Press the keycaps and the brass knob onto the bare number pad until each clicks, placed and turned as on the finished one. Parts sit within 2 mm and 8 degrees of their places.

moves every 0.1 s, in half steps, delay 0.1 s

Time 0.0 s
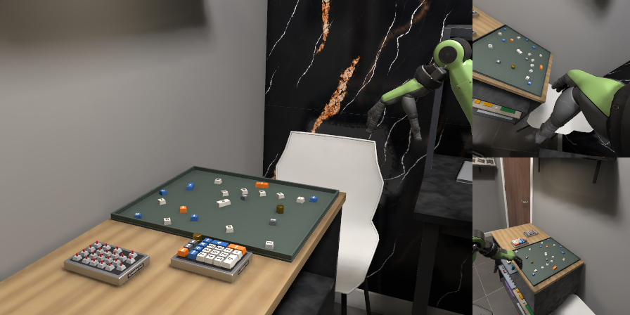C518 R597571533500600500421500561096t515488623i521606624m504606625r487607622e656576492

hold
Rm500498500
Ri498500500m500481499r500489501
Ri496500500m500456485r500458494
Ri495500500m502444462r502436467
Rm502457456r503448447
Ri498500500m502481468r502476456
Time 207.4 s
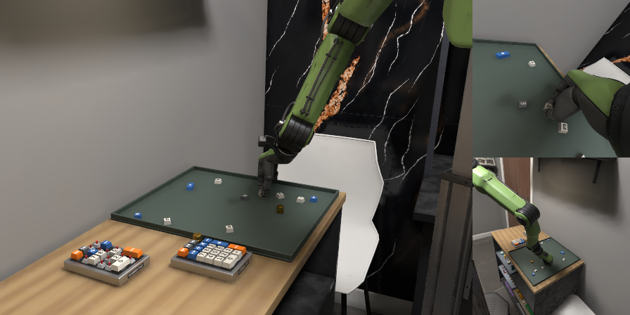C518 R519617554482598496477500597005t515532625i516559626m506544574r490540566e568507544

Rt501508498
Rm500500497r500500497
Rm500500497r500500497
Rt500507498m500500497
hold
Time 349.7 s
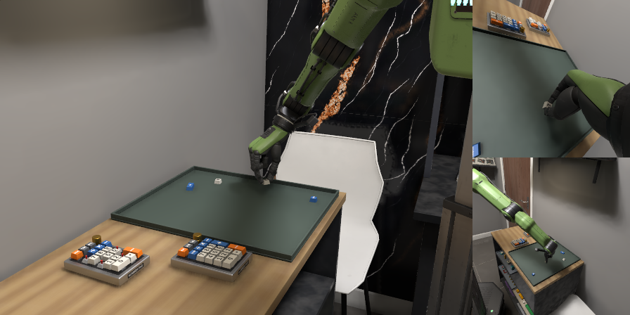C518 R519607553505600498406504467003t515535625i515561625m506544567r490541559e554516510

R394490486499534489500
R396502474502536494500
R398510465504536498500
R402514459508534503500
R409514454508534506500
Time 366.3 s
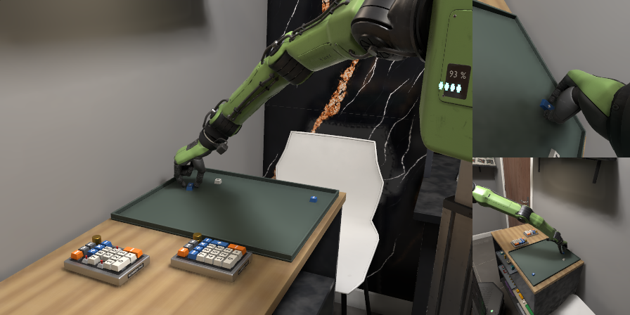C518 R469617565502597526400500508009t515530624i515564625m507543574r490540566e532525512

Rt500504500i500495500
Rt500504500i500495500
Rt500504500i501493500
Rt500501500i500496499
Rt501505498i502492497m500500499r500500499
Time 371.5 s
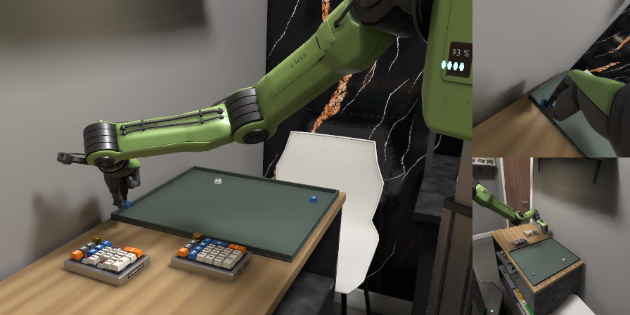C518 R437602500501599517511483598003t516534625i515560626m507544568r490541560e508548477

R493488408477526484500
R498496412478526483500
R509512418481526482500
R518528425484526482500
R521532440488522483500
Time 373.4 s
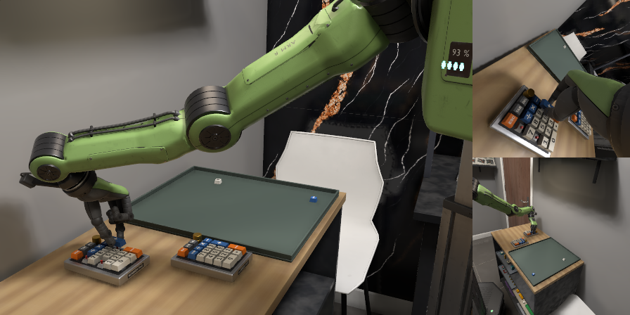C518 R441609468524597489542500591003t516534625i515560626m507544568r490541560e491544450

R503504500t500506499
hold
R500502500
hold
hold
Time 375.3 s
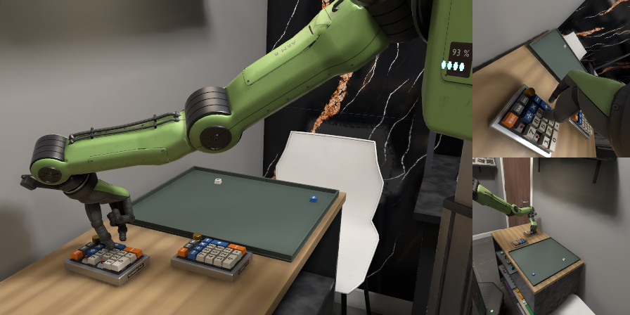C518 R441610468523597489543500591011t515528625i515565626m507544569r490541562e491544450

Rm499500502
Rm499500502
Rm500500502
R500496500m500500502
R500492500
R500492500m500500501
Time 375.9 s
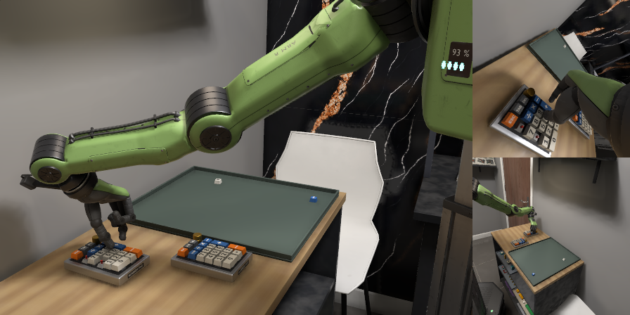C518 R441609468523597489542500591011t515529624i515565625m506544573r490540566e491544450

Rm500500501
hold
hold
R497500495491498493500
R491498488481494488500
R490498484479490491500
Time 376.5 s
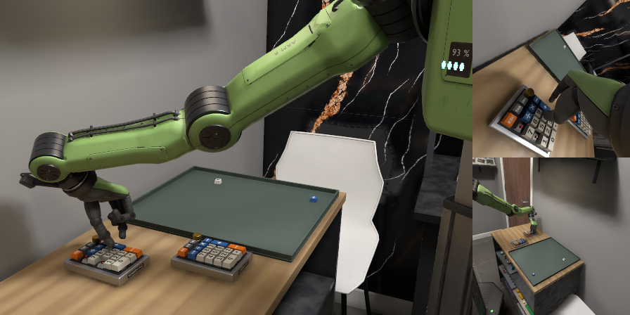C518 R441609468525596487542501591011t515529624i515565625m506544574r490540566e490542449

R491502485482490494500
R496502492488494496500
hold
hold
hold
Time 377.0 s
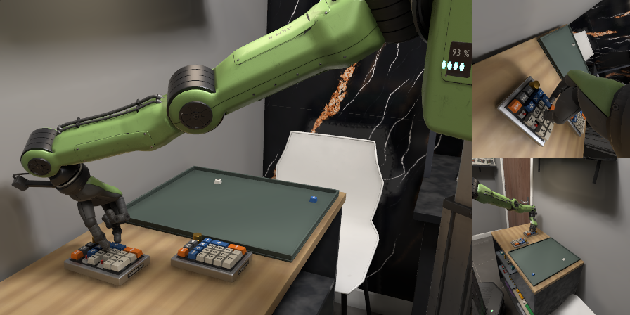C518 R440608465532592476537511592011t515529624i515565625m506544574r490540566e484535446

R498500499500500500500
hold
hold
R500500500500500500500
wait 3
R500506500e500508500
R500514500e500516500
R500516500e500518500
R498514499i500500501
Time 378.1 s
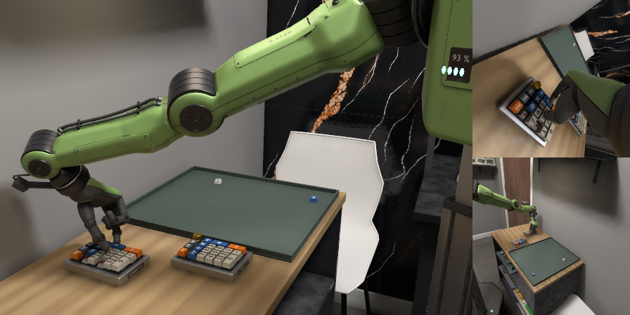C518 R439609465532592476537511592011t515529624i515564625m506544574r490540566e484536446

hold
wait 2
Ri500502501
R498508499
R498500499e498484496
R498490499e498474496
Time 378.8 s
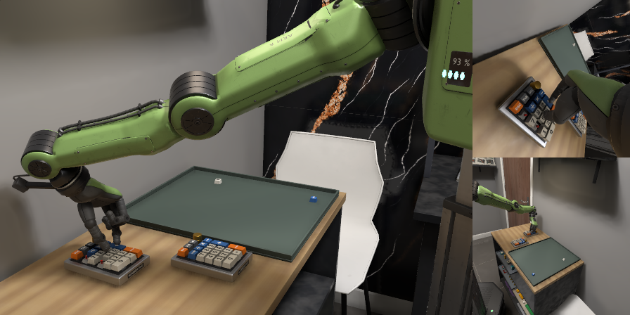C518 R439609465532592476537511592010t515529624i515563626m506544574r490540566e484537446

R500486497i500502500e498476496
Ri500500499
hold
hold
hold
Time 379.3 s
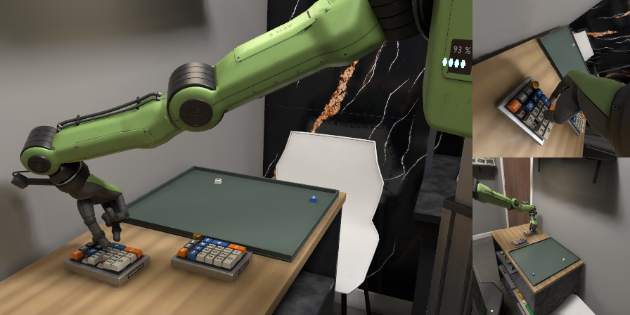C518 R439608464532592476537512592011t515529624i515565625m506544574r490540566e484534446

hold
R500492500t500499500i500501500
R499484504501498498500
R500478520502492497500
R502474537504482498500
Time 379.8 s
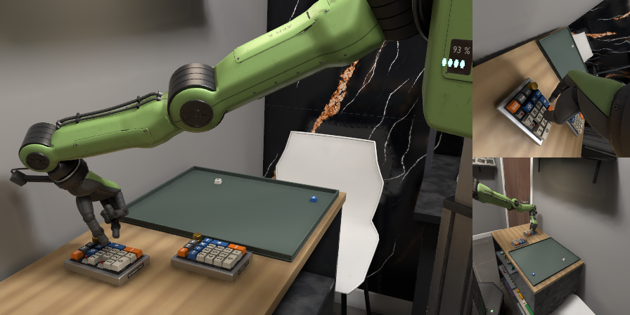C518 R439605465533592477536511593012t515528624i516565625m506544574r490540566e484534446

R507476559508474499500
R516484576511468499500
R521498590516468500500
R521510596517472501500
R521518600517474501500
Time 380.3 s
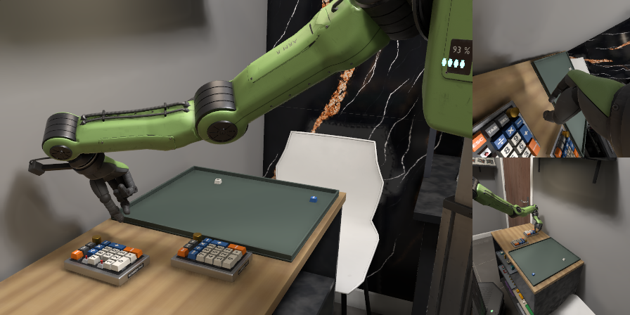C518 R442602485537593495511501599012t515528624i516565625m506544574r490540566e494543460

R521522600519474502500
R519520599519474502500
R519518599519474502500
R519514599519472502500
R520512594520470503500
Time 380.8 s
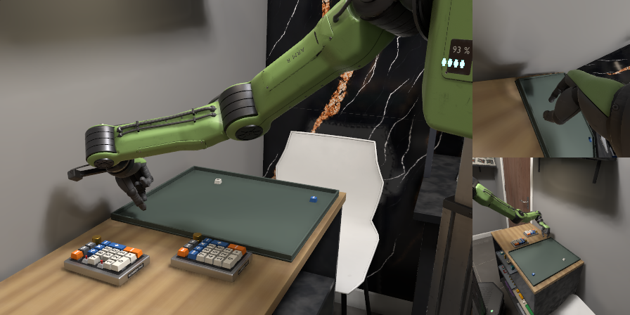C518 R447607512534592519487484598012t515528624i516565625m506544574r490540566e505546475

R520506587522468502500
R523500581520468500500
R523498577518468499500
R524500573517468501500
R527500572516466500500
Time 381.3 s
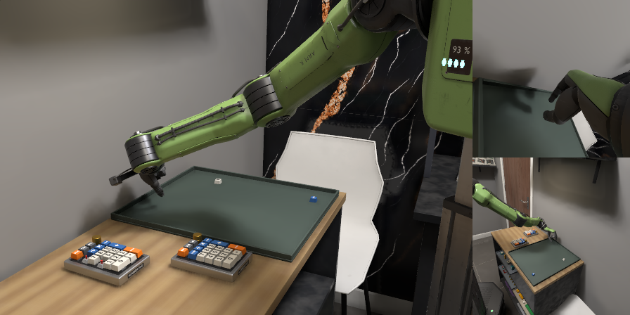C518 R453608536525586544460468586012t515528624i516565625m506544574r490540566e518544491

R532500576513464500500
R533500582510464500500
R535500586504464498500
R536500587501466496500
R539498584495468493500
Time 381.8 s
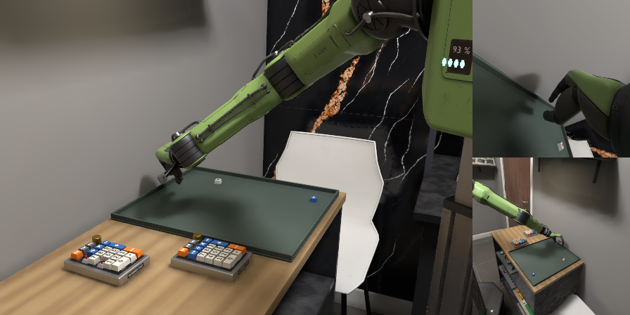C518 R461608558509582557435462565012t515528624i516565625m506544574r490540566e529532505

R539496576489470491500
R538492568486472489500
R540492556483476486500
R543492546480478484500
R545498533478478480500
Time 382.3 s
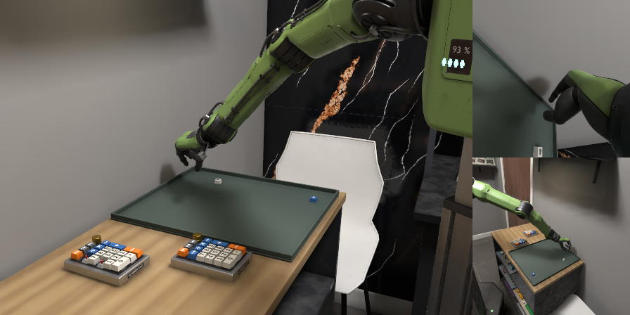C518 R471607576504588548417476550012t515528624i516565625m506544574r490540566e532518512

R550502521476480479500
R555510505475480480500
R556518493476482481500
R550520486481484485500
R537516486486488489500
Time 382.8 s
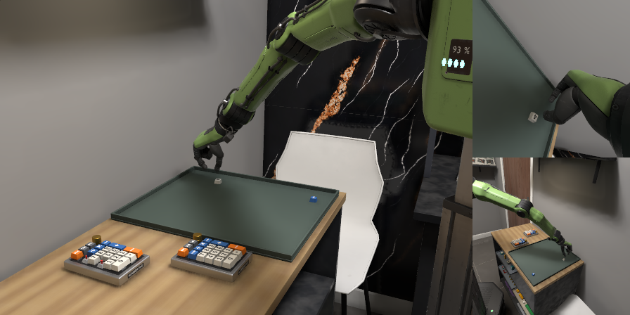C518 R484609578512594530407501536012t515528624i516565625m506544574r490540566e535514514

R519514489492494497500
R507514495499498502500
hold
hold
hold
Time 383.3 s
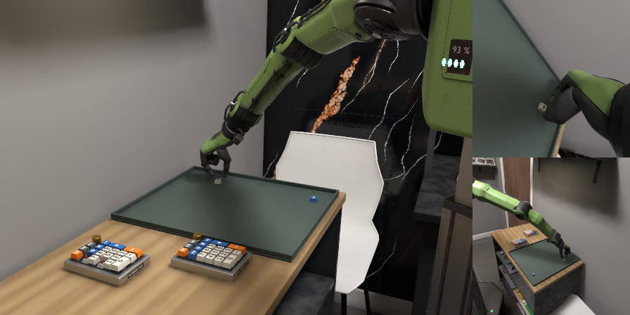C518 R488613576513595527405504532012t515528624i516565625m506544574r490540566e538517514

hold
hold
R500500497
R498500496
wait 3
R502504501502500501500
R503510502502500504500
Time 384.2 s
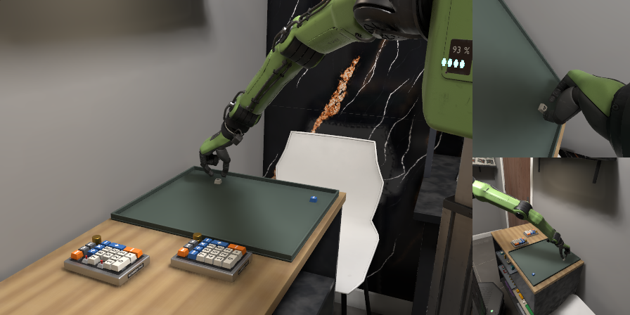C518 R488613576513595527405504532012t515528624i516565625m506544574r490540566e537516514

R503516502502500504500
R503518500502500504500
R503514500502500504500
R501510498
hold
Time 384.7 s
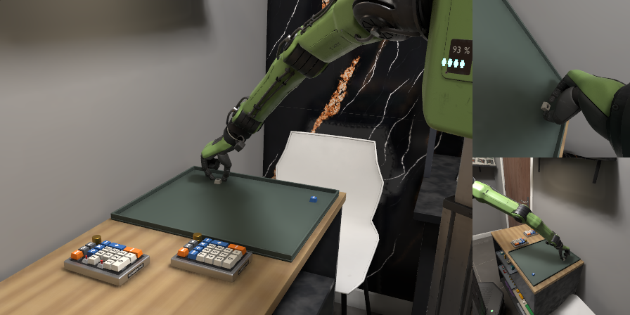C518 R488616576510595528405501532012t515528624i516565625m506544574r490540566e540522513

hold
hold
Rt500505500i500497500
hold
Ri500497500
Rt500504500i500496500
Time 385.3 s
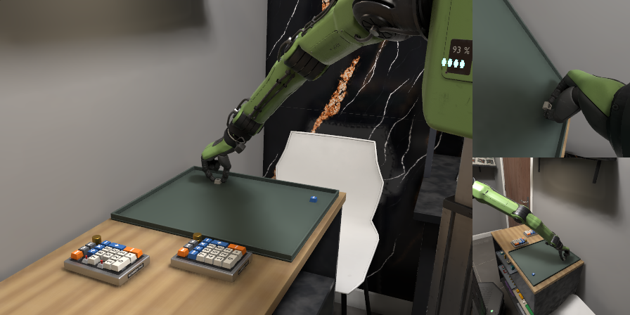C518 R488617576510595528405500532007t515532624i516563625m506544574r490540566e540522513

Rt500503500
Rt500504500i500496500
Rt500501499i500498499
Rt501505498i501495498m500500497r500500498
Rr500500497
Rt501506499i501495499m500500497
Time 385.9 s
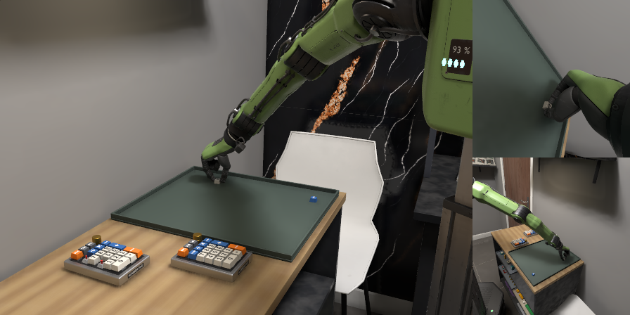C518 R488617576510595528405500532004t515534624i516560625m506544573r490540565e540522513

R500500500m500500497r500500497
Rt500505499m500500497r500500497
Rm500500497
hold
Rm500500497r500501499
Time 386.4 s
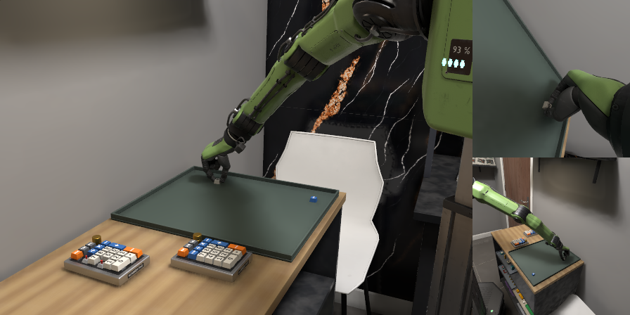C518 R488617576510595528405500532003t515534624i516560625m507544568r490540560e540522513

hold
hold
R500492500498500499500
R499484502498500496500
R499478502499500494500
R497476498498500493500
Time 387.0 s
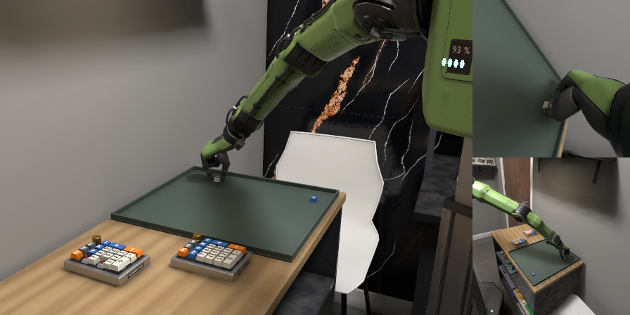C518 R488615576511595528405502532003t515534624i516560625m507544566r490541560e539520513

R481472492495490493500
R463468486494478495500
R448466479494470495500
R440466466492464497500
R437474451491462498500
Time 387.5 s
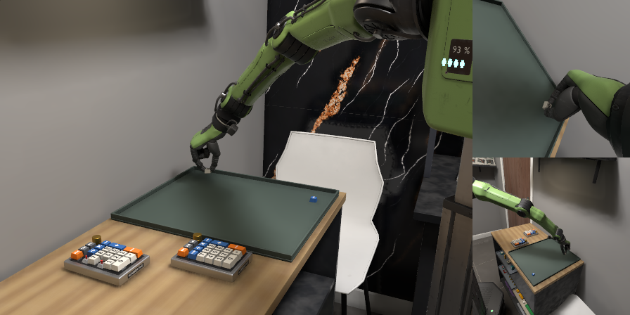C518 R480607573512596526401508515003t515534624i516560625m507544566r490541560e534514514

R437482441492462501500
R439490429490462503500
R441494423489464504500
R441496416489464507500
R442496411491462508500
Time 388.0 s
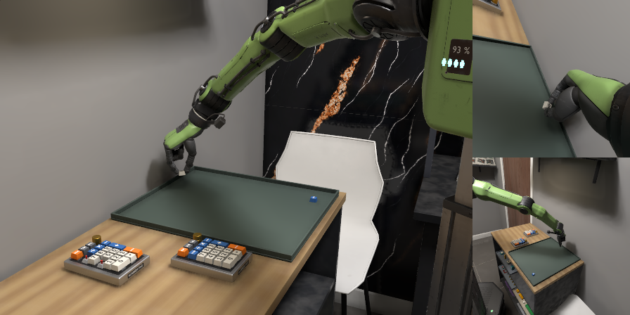C518 R463603555502598520402506480003t515534624i516560625m507544566r490541560e527512512

R445492411491462511500
R447486412491464511500
R448480414491464511500
R450472415493464512500
R450466418493464512500
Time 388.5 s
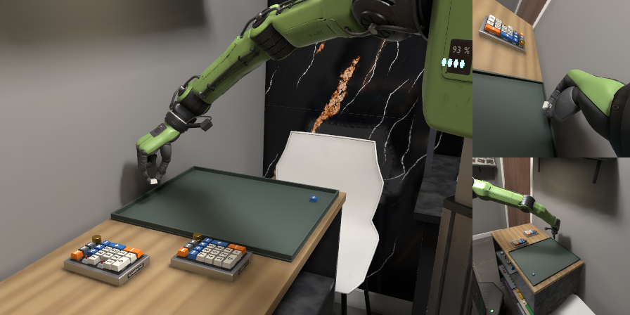C518 R448600531487599511415495448003t515534624i516560625m507544566r490541560e522511510

R451458420494464513500
R451450420494464513500
R452444419494464513500
R452442419494466513500
R455440419495468516500
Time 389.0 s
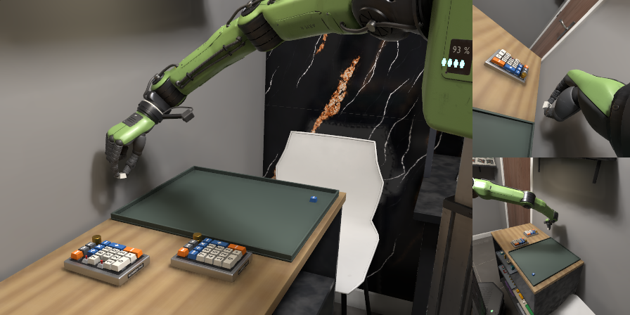C518 R434588509474597500438483424003t515534624i516560625m507544566r490541560e516507507

R456436420495470516500
R462434419495472516500
R465434419495474516500
R467432418496474518500
R470430418496474518500
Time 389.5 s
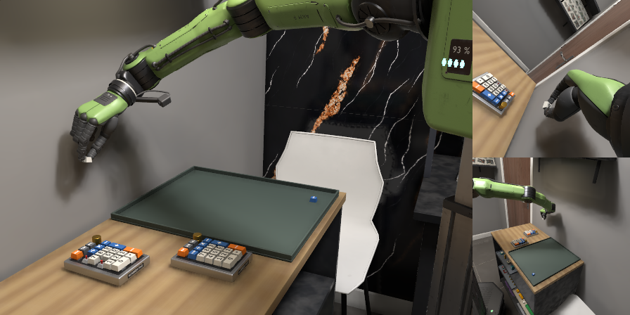C518 R422571487462592487463472411003t515534624i516560625m507544566r490541560e510500504

R476428420496472518500
R481426421498472519500
R485426425498474519500
R493438438499478514500
R497454455500484510500
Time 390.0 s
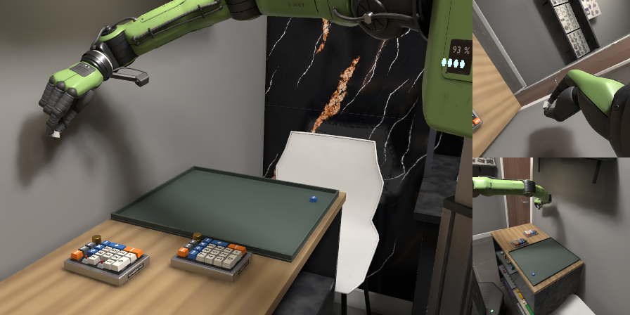C518 R416551466452584475490467406003t515534624i516560625m507544566r490541560e505491501

R500476477498490506500
R501492493
hold
R500500500500500500500
Rt501505499r500501499
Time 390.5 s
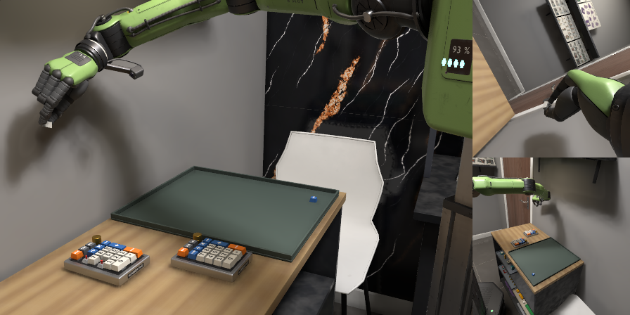C518 R416547462450582472497466406003t515534624i516560625m507544566r490541560e505489501

R500504500
R500514500e500514500
R500526500e500528500
R498536499e498538499
R497544500e500542500
R500552500e502548501
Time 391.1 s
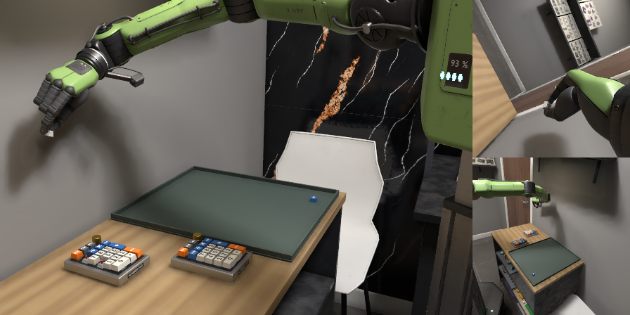C518 R416552462450582472497467406003t515534624i516560625m507544566r490542559e505494501

R500556500e502550501
R500554500e502548501
R498550499e502548501
R498546499e500546500
R498544499e500544500
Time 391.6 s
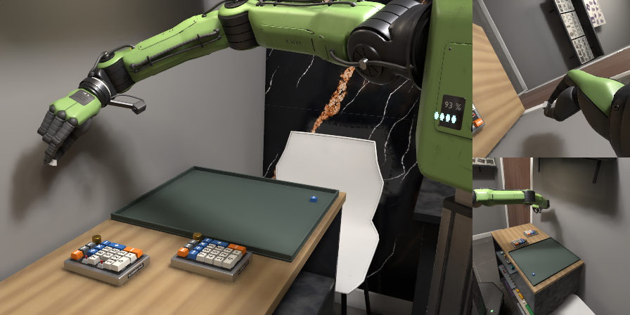C518 R416566462450582473497467406003t515534624i516560625m507544566r490542559e505507501

R498544499e500544500
R498544499e500544500
R498548499e500546500
R497548500e500546500
R499548502e500546500
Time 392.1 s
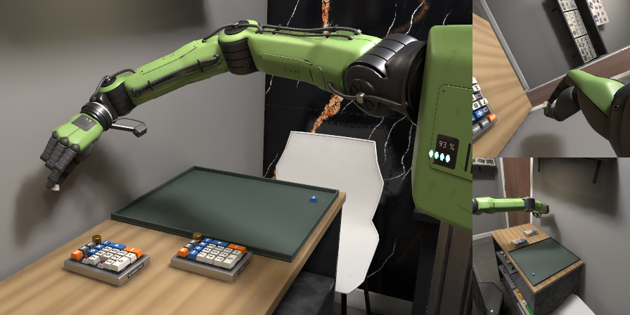C518 R416578462450582473497467406003t515534624i516560625m507544566r490542559e505520501

R499548502e500546500
R498548499e500546500
R498546499e500546500
R498544499e500544500
R498544499e500544500
